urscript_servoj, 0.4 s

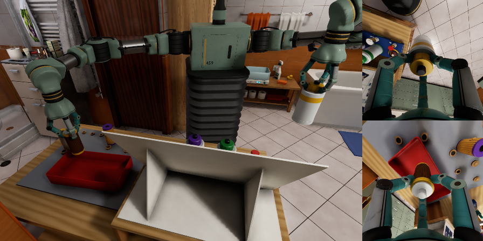R joints 94 70 -99 60 -119 105 31, 468 -625 194, 0 1 -100, -27 96 1, 37, tips 0 -26 145, 23 13 145, -23 13 145. L joints 103 57 -78 112 -127 139 130, 420 297 354, -1 0 -100, -56 83 1, 38, tips 0 25 145, 24 -14 146, -25 -13 146. Torso joints 434. Base. Camera 1042 -192 626, -83 0 -55, 1 100 -2
servoj([1.6474, 1.2134, -1.7199, 1.0427, -2.0771, 1.8357, 0.5482]) # right
rq_move(188) # right
set_thumb([0.000, -0.026, 0.145]) # right
set_index([0.023, 0.013, 0.145]) # right
set_middle([-0.023, 0.013, 0.145]) # right
servoj([1.7983, 0.9936, -1.3550, 1.9622, -2.2206, 2.4322, 2.2616]) # left
rq_move(188) # left
set_thumb([0.000, 0.025, 0.145]) # left
set_index([0.024, -0.014, 0.146]) # left
set_middle([-0.025, -0.013, 0.146]) # left
set_torso([0.434])
set_base([0.000, 0.000, 0.0000])

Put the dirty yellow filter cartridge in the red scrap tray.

servoj([1.6202, 1.1930, -1.7218, 0.8798, -2.0516, 1.8080, 0.4189]) # right
rq_move(214) # right
set_thumb([0.000, -0.006, 0.136]) # right
set_index([-0.005, -0.001, 0.129]) # right
set_middle([0.005, -0.002, 0.129]) # right
servoj([1.8018, 0.9945, -1.3564, 1.9606, -2.2203, 2.4346, 2.2580]) # left
rq_move(214) # left
set_thumb([0.001, -0.004, 0.130]) # left
set_index([-0.020, 0.007, 0.110]) # left
set_middle([0.018, 0.007, 0.115]) # left
